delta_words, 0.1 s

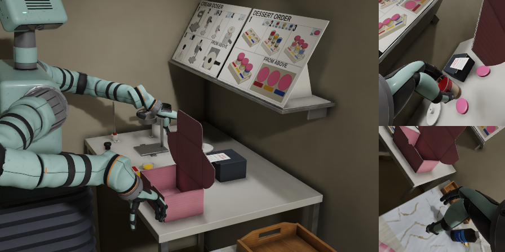R -105 629 1069, 0 100 0, 78 0 63, 64, tips 12 1 105, 18 77 105, 3 77 105. L -40 616 1687, 28 96 1, -96 28 -2, 35, tips 13 -13 105, 17 -61 105, 3 -61 105. Base. Camera 765, 0 33 94, 100 -1 0

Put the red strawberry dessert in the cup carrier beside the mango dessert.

R right 1 close 1t500501500i500500500m500500500 L left 49 down 13 near 13 tipnear 1 cw 3 tipleft 1 close 15t501482496i499512497m501507498 B500500500
